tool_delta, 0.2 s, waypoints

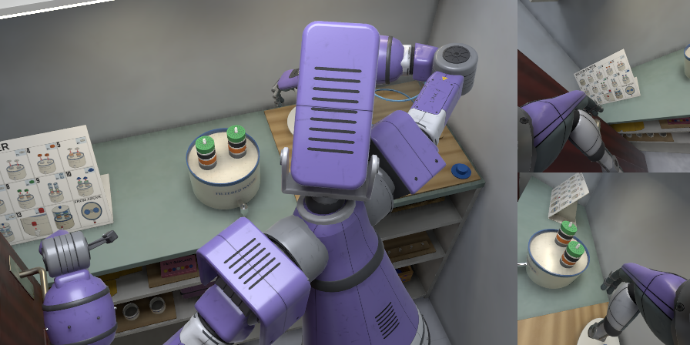R 66 1053 1084, 11 99 9, -89 6 45, 67, tips 15 6 125, 24 88 126, 6 88 126, -10 40 66. L -415 995 558, 0 100 0, 67 0 -74, 96, tips 15 12 123, 21 -106 124, 4 -106 125, -13 -107 122. Base. Camera 1307, -2 78 63, 100 3 0

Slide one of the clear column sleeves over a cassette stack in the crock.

R488447528503500500501t500500500i500500500m500500500r500500500 L500500500500500500500 B500500500
